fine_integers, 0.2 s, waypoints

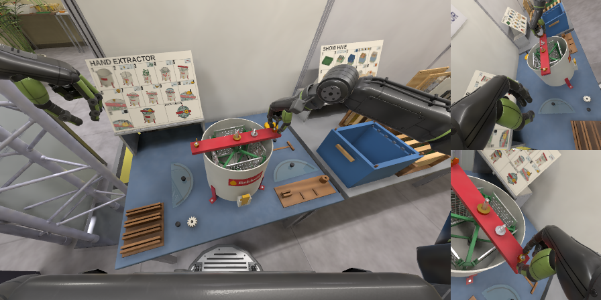R 505 -181 1032, 0 -1 -100, 81 59 0, 10, tips 15 29 124, 15 65 125, 6 43 74, -10 40 66, -22 39 60. L 358 299 1194, 0 0 -100, -64 77 0, 15, tips 15 -32 124, 23 -62 125, 6 -62 125, -10 -40 66, -22 -39 60. Base. Camera 99 1 1394, 64 0 -77, 0 -100 0
50495,-18059,103203,14245,27912,-123,1046,1539,2852,12424,1507,6456,12533,648,4340,7427,-1004,4017,6638,-2163,3917,6005,35843,29866,119378,10695,-29509,-62,1454,1536,-3219,12388,2315,-6165,12521,615,-6181,12519,-980,-4028,6590,-2169,-3859,5987,0,0,0

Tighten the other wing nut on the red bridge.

50565,-18192,104895,12304,28824,-129,1045,2548,3044,12344,1313,6801,12544,631,4329,7368,-992,4005,6622,-2074,3925,5939,35872,29823,119381,10629,-29543,-54,1492,1533,-3173,12382,2313,-6170,12520,622,-6263,12534,-981,-4030,6574,-2137,-3849,5924,-17,-33,-2
